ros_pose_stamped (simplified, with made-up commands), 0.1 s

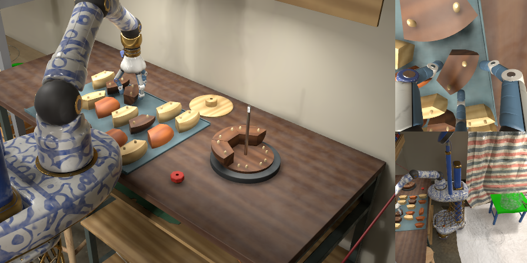R 569 304 47, 0 0 -100, 68 -73 0, 79, tips 0 -47 147, 41 24 147, -41 24 146. Base. Camera -479 -956 918, 62 56 -54, 67 -74 1
pose: {position: {x: 0.5692, y: 0.3039, z: 0.0468}, orientation: {x: 0.930, y: 0.366, z: 0.000, w: 0.000}}
gripper: {position: 0.0788}
thumb: {thumb_x: 0.0000, thumb_y: -0.0473, thumb_z: 0.1467}
index: {index_x: 0.0412, index_y: 0.0239, index_z: 0.1466}
middle: {middle_x: -0.0408, middle_y: 0.0236, middle_z: 0.1464}
base: {forward: 0.0000, left: 0.0000, turn_left: 0.000}

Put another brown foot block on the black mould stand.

pose: {position: {x: 0.5692, y: 0.3038, z: 0.0469}, orientation: {x: 0.930, y: 0.366, z: 0.000, w: 0.000}}
gripper: {position: 0.0655}
thumb: {thumb_x: 0.0000, thumb_y: -0.0423, thumb_z: 0.1467}
index: {index_x: 0.0322, index_y: 0.0189, index_z: 0.1466}
middle: {middle_x: -0.0370, middle_y: 0.0207, middle_z: 0.1464}
base: {forward: 0.0000, left: 0.0001, turn_left: 0.000}
